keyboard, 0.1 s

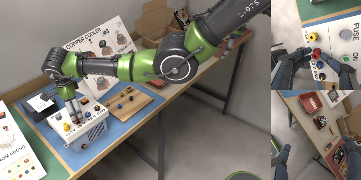R 341 486 913, -44 81 39, -21 -51 83, 126, tips 0 -75 146, 12 74 147, -12 74 147. L -255 556 555, 12 97 -21, -46 24 85, 21, tips 0 20 145, 12 -19 146, -12 -18 146. Base. Camera 703, -4 63 78, 100 7 0

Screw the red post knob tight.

L> a1 q9
